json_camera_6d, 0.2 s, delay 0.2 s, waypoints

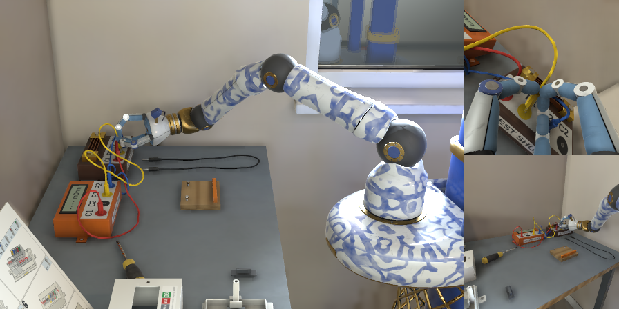R -320 -47 1758, -95 23 -22, -32 -55 77, 2, tips 0 -12 133, 3 4 132, -7 7 132. Base. Camera 833, 1 -90 -44
{"arm": {"position": [-0.320, -0.047, 1.758], "rotation": [-0.059, -0.800, -0.597, -0.315, -0.552, 0.772], "gripper": 0.002, "thumb": [0.000, -0.012, 0.133], "index": [0.003, 0.004, 0.132], "middle": [-0.007, 0.007, 0.132]}, "base": [0.000, 0.000, 0.000]}

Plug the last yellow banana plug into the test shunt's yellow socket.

{"arm": {"position": [-0.314, -0.066, 1.760], "rotation": [-0.068, -0.880, -0.471, -0.142, -0.459, 0.877], "gripper": 0.001, "thumb": [0.000, -0.001, 0.126], "index": [-0.008, -0.004, 0.122], "middle": [0.003, -0.002, 0.123]}, "base": [0.000, 0.000, 0.000]}
